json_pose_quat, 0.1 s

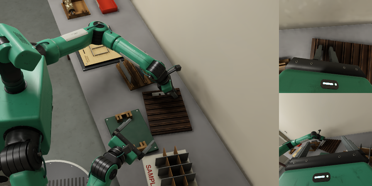R 491 -154 290, 68 72 -10, 66 -67 -33, 110. L 725 253 27, 50 0 -87, -2 -100 -1, 25. Base. Camera 380 -934 1399, 9 66 -75, 99 -13 1
{"right": {"position": [0.491, -0.154, 0.290], "rotation": [0.364, -0.720, -0.175, -0.564], "gripper": 0.110}, "left": {"position": [0.725, 0.253, 0.027], "rotation": [0.001, -0.966, 0.008, -0.258], "gripper": 0.025}, "base": [0.000, 0.000, 0.000]}

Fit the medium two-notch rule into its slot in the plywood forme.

{"right": {"rotation": [0.364, -0.720, -0.176, -0.564]}, "left": {"rotation": [0.000, -0.971, 0.004, -0.239]}}
